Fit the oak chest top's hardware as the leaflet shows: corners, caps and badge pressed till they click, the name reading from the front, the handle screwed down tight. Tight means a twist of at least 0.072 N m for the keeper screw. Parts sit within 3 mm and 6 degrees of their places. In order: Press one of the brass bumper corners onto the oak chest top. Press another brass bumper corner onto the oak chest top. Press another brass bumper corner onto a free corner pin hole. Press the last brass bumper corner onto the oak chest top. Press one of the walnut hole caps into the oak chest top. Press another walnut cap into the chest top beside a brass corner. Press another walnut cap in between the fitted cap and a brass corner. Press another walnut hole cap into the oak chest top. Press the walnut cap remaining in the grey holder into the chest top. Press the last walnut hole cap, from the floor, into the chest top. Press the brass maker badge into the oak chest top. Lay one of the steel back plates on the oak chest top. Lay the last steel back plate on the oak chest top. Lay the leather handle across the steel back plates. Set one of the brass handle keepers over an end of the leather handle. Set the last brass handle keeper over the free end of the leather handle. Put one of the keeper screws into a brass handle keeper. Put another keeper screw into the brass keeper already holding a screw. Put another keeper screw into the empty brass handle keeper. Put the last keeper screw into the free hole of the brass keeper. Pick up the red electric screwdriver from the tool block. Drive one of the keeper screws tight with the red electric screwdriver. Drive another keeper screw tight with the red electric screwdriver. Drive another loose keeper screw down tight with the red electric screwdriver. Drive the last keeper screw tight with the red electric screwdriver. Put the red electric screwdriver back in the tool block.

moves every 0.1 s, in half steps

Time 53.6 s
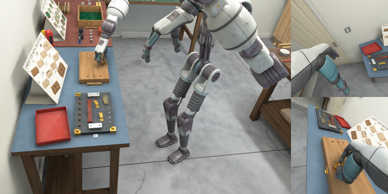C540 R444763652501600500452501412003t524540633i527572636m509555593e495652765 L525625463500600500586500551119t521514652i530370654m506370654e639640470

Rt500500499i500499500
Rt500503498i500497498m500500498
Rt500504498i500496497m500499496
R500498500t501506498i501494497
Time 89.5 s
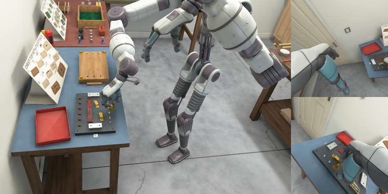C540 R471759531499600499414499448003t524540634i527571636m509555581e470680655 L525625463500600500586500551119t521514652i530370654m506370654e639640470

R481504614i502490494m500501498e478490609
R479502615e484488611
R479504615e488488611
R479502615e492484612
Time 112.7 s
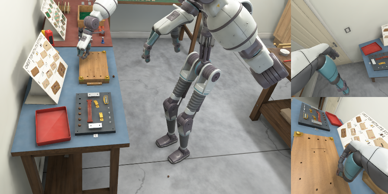C540 R414759652500600500451500413000t524549633i528565635m509555586e484648753 L525625463500600500586500551119t521514652i530370654m506370654e639640470

hold
R502494488t500501499
R502486473t500498500i500502500m500500501
R505488446t500491501i499510500m500499504
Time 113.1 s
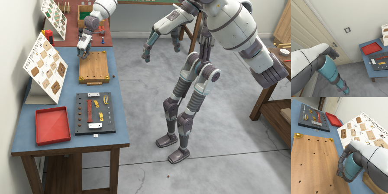C540 R414757650500600500451500413000t524548633i528565635m509555586e483647752 L525625463500600500586500551119t521514652i530370654m506370654e639640470

R507496419t500487501i498516500m499500507
R510502400i498514500
R509502392e458504431
R511502391m500500501e458504426
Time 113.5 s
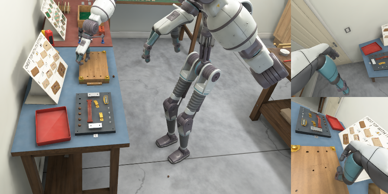C540 R416757630500600500451500413012t524536634i526581635m508554592e475649740 L525625463500600500586500551119t521514652i530370654m506370654e639640470

R511500391e462510425
R512502393e467514425
R511500391e469516422
R511500391e471516419
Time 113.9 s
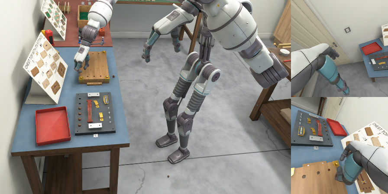C540 R418757607500600500451500413013t524535634i526582635m508554593e468651723 L525625463500600500586500551119t521514652i530370654m506370654e639640470

R511502391e474516418
R511500391e477516414
R510498390e481514413
R514500392e484516411
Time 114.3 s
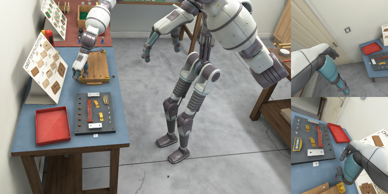C540 R420757584500600500452500413013t524535634i526582635m508554593e463654705 L525625463500600500586500551119t521514652i530370654m506370654e639640470

R514504392e488518410
R509500392e492514408
R511502391e497514404
R512504393e501516404
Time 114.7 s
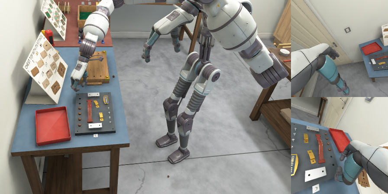C540 R422758561501600501452501413013t524535634i526582635m508554593e461657684 L525625463500600500586500551119t521514652i530370654m506370654e639640470

R511506396e506516404
R509526412e509526414
R506544432e514534429
R503550462e513534453
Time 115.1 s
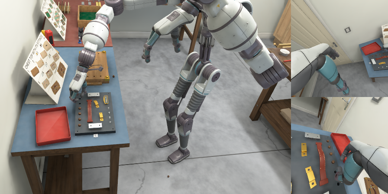C540 R424763542501600501452501412013t524535634i526582635m508554593e463663665 L525625463500600500586500551119t521514652i530370654m506370654e639640470

R501536482e510524476
R498518496e504512494
R501508502498500501500e502506499
hold
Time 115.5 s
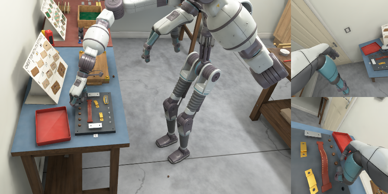C540 R425768540500600500452500412013t524535634i526582635m508554593e464666662 L525625463500600500586500551119t521514652i530370654m506370654e638640470

hold
R501510491
R501516482
R500516480
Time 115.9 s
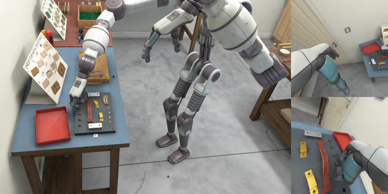C540 R425770538500600500452500412013t524535634i526582635m508554593e465667660 L525625463500600500586500551119t521514652i530370654m506370654e639640470

R498516486
R501518491
R501516497
R499510503
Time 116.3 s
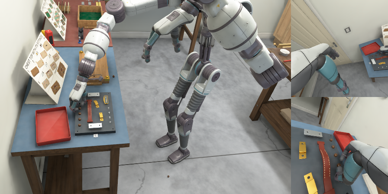C540 R424773536500600500452500412013t524535634i526582635m508554593e466670657 L525625463500600500586500551119t521514652i530370654m506370654e639640470

hold
hold
Rt500503499i500498500
Rt500506499i500495500
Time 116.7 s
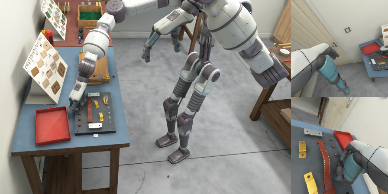C540 R424774536500600500452500412011t524536633i526581635m508554593e466670657 L525625463500600500586500551119t521514652i530370654m506370654e639640470

hold
Rt500503500i500495500
Ri500495500
Ri500495500
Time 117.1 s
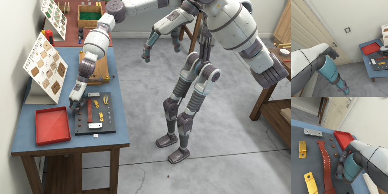C540 R424774536500600500452500412003t524541633i527575635m508554593e466670657 L525625463500600500586500551119t521514652i530370654m506370654e639640470

Rt500502500i500495500
Rt500503500i500495500
Rt500504500i500495500
Rt500500499i500499499
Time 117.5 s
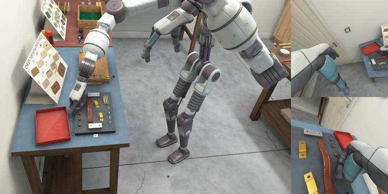C540 R424773536500600500452500412000t524542634i527571636m508554593e466670657 L525625463500600500586500551119t521514652i530370654m506370654e639640470

Rt501502498i501498498m500500498
Rt501503498i501497498m500499496
Rt501504499
R499496498i500496499m500500496 L500500500
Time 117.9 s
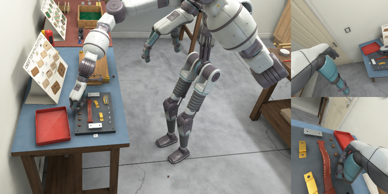C540 R424773536500600500452500412000t524542633i527571636m508553589e466670657 L525625463500600500586500551119t521514652i530370654m506370654e639640470

R499492498m500500496
R500486500m500500496
R501484502t500504498m500500496
R500488500
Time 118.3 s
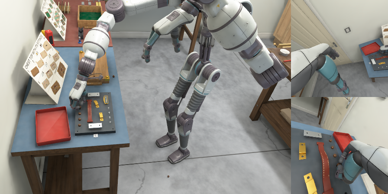C540 R424771536500600500452500413000t524541634i527571636m508554584e466669658 L525625463500600500586500551119t521514652i530370654m506370654e639640470

R500496500m500501497
hold
hold
R500486500
R501470502e493478509
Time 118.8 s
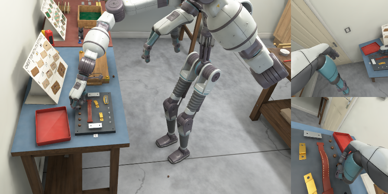C540 R424770536500600500452500413001t524542634i527571636m508555582e465668658 L525625463500600500586500551119t521514652i530370654m506370654e639640470

R500462511e489470520
R502466521500502500500e488474529
R504480526499506498500
R502488525500512500500
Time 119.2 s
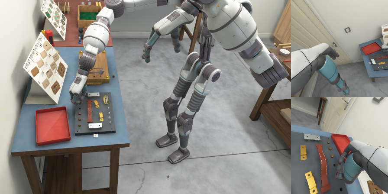C540 R425763539500600499450499413001t524542634i527571636m508555582e463663664 L525625463500600500586500551119t521514652i530370654m506370654e639640470

R502496532500514500500
R505500539500514500500
R507500543500514500500
R506500545502516499500
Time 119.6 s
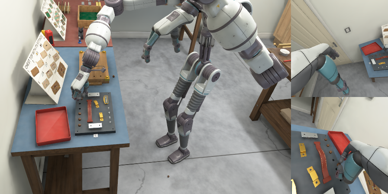C540 R426762547499600499441499419001t524542634i527571636m508555582e462664672 L525625463500600500586500551119t521514652i530370654m506370654e639640470

R506500545502516499500e497498540
R508500544500514500500e500498541
R506502545500514500500e501500543
R506500545499514498500
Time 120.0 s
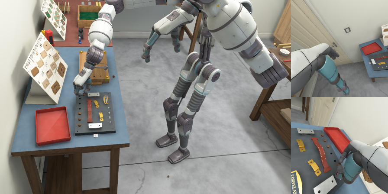C540 R427762557499600499432499426001t524542634i527571636m508555582e462664681 L525625463500600500586500551119t521514652i530370654m506370654e639640470

R509504546501514497500
R504502546502514499500
R505500543500514500500
R506502545500514500500
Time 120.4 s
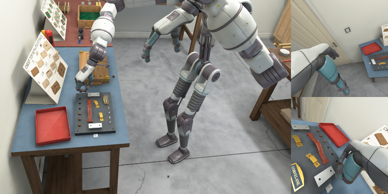C540 R428762565500600499426500433001t524542634i527571636m508555582e463665690 L525625463500600500586500551119t521514652i530370654m506370654e639640470

R508502544500514500500
R506500545502514499500e503496533
R506500545502514499500e503494533
R505500543500514500500e505498533
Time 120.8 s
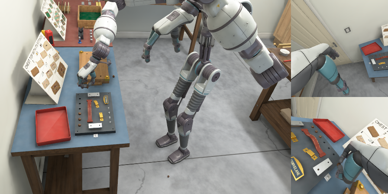C540 R430762576500600499418500442001t524542634i527571636m508555582e464665698 L525625463500600500586500551119t521514652i530370654m506370654e639640470

R506502541500514500500
R505500533502510499500
R503502518502506499500
R500502506
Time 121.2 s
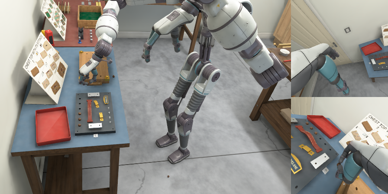C540 R431762583500600499414500448001t524542634i527571636m508555582e465665703 L525625463500600500586500551119t521514652i530370654m506370654e639640470

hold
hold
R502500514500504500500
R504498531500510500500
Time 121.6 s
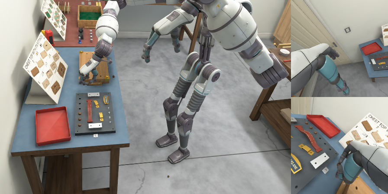C540 R431763584500600500414500450001t524542634i527571636m508555582e465665704 L525625463500600500586500551119t521514652i530370654m506370654e639640470

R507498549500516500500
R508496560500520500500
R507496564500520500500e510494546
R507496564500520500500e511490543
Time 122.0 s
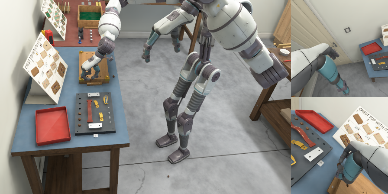C540 R433762596500600499408500462001t524542634i527571636m508555582e467665713 L525625463500600500586500551119t521514652i530370654m506370654e639640470

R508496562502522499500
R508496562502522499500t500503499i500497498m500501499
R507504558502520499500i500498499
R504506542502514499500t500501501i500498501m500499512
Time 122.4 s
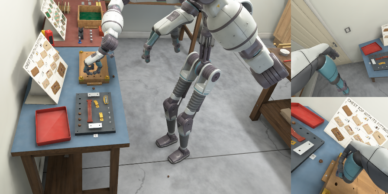C540 R434761607500600500403500475000t524546632i528567634m508555581e470665722 L525625463500600500586500551119t521514652i530370654m506370654e639640470

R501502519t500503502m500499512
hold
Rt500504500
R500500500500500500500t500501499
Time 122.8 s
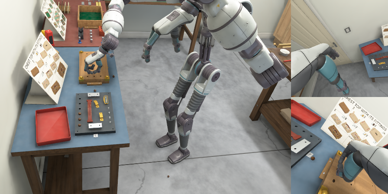C540 R434762611500600500402500479000t524548634i528566636m508554593e471665724 L525625463500600500586500551119t521514652i530370654m506370654e639640470

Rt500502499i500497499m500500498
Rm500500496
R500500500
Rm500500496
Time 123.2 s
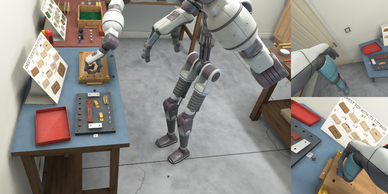C540 R434761611500600500402500479000t524548633i528565636m509554589e471665724 L525625463500600500586500551119t521514652i530370654m506370654e639640470

Rm500500497
Rm500500497
hold
R500490500t500501499i500500499
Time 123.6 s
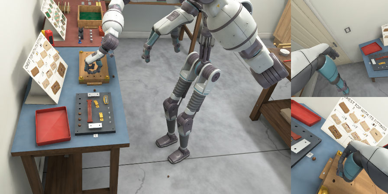C540 R434761611500600500402500479000t524548633i528565636m509554586e471665724 L525625463500600500586500551119t521514652i530370654m506370654e639640470

R501474497t500495500i499506500m500500503
R502464488504500500500t500488502i498514500m500499505
R506462474514500503500t500488501i498515500
R508470462524500505500t500491500m500500504
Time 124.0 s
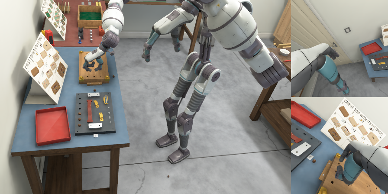C540 R435755609499600504402500479006t524539634i526577635m509554590e469663721 L525625464500600500586500551119t521514652i530370654m506370654e639640470

R508484458533500506500e469492405
R508496458539500505500m500501502e468494388
R509500453542500506500e474500376
R511502450541502509500e481504371
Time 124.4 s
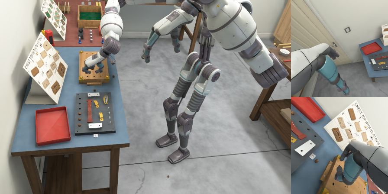C540 R437753600495595532402501480012t524535634i526581635m509554593e463662700 L525625463500600500586500551119t521514652i530370654m506370654e639640470

R513500449541500509500
R513502449542500508500
R511504450540500507500
R510512450538500508500
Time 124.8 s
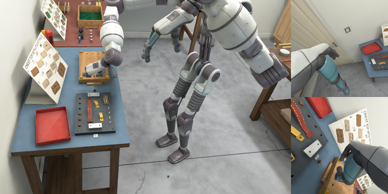C540 R439753591490581557402502480012t524535634i526581635m509554593e462664674 L525625463500600500586500551119t521514652i530370654m506370654e639640470

R510524457535500507500
R508546468526500506500e522526406
R504574483514500503500e521538441
R500578496e518542471
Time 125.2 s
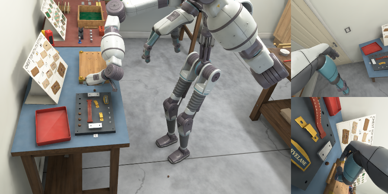C540 R440764586488571570402502481012t524535634i526581635m509554593e467669655 L525625463500600500586500551119t521514652i530370654m506370654e639640470

R501562502e512534488
R498532501e507516495
hold
hold
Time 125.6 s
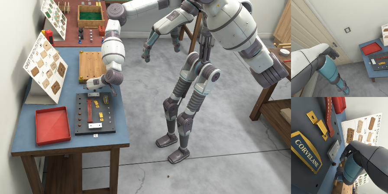C540 R440771586488571570402502481012t524535634i526581635m509554593e469674653 L525625463500600500586500551119t521514652i530370654m506370654e639640470

R502500499
hold
hold
R498512501499500503500
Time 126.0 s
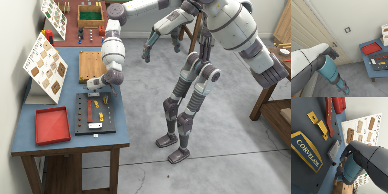C540 R440771586488571569402502481012t524535634i526581635m509554593e469674653 L525625463500600500586500551119t521514652i530370654m506370654e639640470

R500524500
R503528501499500503500
R500518500
R498514501
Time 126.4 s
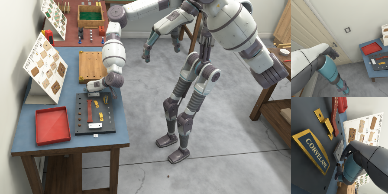C540 R440775586487571569402500481012t524535634i526581635m509554593e470677652 L525625463500600500586500551119t521514652i530370654m506370654e639640470

R500512500
R500508500
hold
R500500500
Rt500502500i500498500
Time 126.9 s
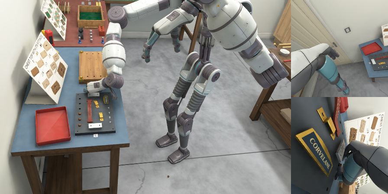C540 R440777586486571569402500481012t524535634i526581635m509554593e470678652 L525625463500600500586500551119t521514652i530370654m506370654e639640470

Rt500506500i500495500
Rt500505500
Ri501495500
Ri501495500
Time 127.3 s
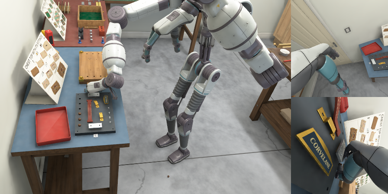C540 R440777586486571569402500481005t524540634i526576635m509554593e470678652 L525625463500600500586500551119t521514652i530370654m506370654e639640470

Rt500501500i501495500
Rt500503500i500495500
Rt500504500i500495500
Rt500501500i500498500
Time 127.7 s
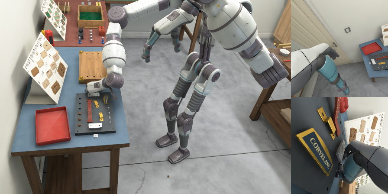C540 R440777586486571569402500481001t524541634i527572636m509554593e470678652 L525625463500600500586500551119t521514652i530370654m506370654e639640470

Rt501501498i501498498m500500499
R500500500t501503497i501496497m500499496
R500494500
R500488500t500505498m500500496
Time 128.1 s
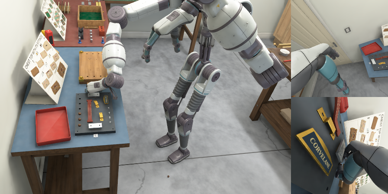C540 R440777586486571569402500481001t524541633i527571635m509554590e470678652 L525625463500600500586500551119t521514652i530370654m506370654e639640470

R500486500t500505499m500500496
R500488500m500500496
R500492500m500500496
hold
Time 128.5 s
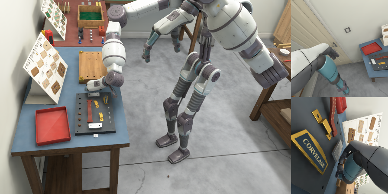C540 R440774586486571569402500481001t524541634i527571636m509554585e469677653 L525625463500600500586500551119t521514652i530370654m506370654e639640470

Rm500500497
hold
R500498500m500501498
R500484500e496484500
R500464500
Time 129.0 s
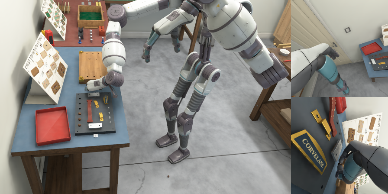C540 R440774586486571569402500481001t524541634i527571636m509555582e469676653 L525625463500600500586500551119t521514652i530370654m506370654e639640470

R500434500
R500418504499500498500
R497424514493498494500e475452545
R495442524485496491500e476456566
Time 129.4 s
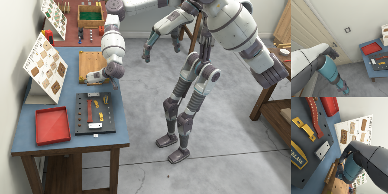C540 R440758587486573567402501479001t524541634i527571636m509555581e465667659 L525625463500600500586500551119t521514652i530370654m506370654e639640470

R494468528478492488500e482470586
R494482526472490484500e486480597
R494490526468490481500e491486603
R494494528466490482500e497492607
